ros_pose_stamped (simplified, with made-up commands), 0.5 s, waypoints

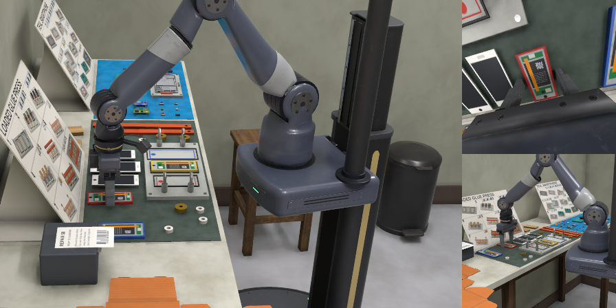R 536 32 15, -1 0 -100, 21 98 0, 64. Base. Camera 894 1560 900, -36 -82 -44, -93 37 7
pose: {position: {x: 0.5360, y: 0.0323, z: 0.0154}, orientation: {x: -0.105, y: -0.994, z: 0.001, w: 0.004}}
gripper: {position: 0.0635}
base: {forward: 0.0000, left: 0.0000, turn_left: 0.000}

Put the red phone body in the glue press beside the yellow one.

pose: {position: {x: 0.5358, y: 0.0331, z: 0.0157}, orientation: {x: -0.105, y: -0.994, z: 0.001, w: 0.004}}
gripper: {position: 0.0415}
